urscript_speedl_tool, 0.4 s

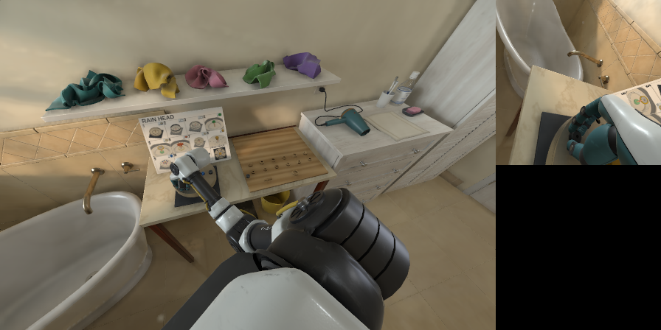R -289 625 427, -1 100 0, -98 -1 21, 11, tips 16 33 124, 25 56 125, 6 61 125, -10 43 56, -22 41 51. Base. Head -47 48. Camera 1559, 0 74 67, 100 0 0

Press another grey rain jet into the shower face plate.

speedl(in_tool([-0.003, 0.008, -0.047, -0.03, 0.00, 0.00]), a=5)
rq_move(188)
set_thumb([-0.003, -0.053, 0.010])
set_index([0.006, 0.042, 0.006])
set_middle([0.000, 0.039, 0.006])
set_ring([0.000, -0.003, 0.005])
set_little([0.000, 0.000, 0.004])
set_base([0.000, 0.000, 0.000])
set_head([0.00, 0.00])
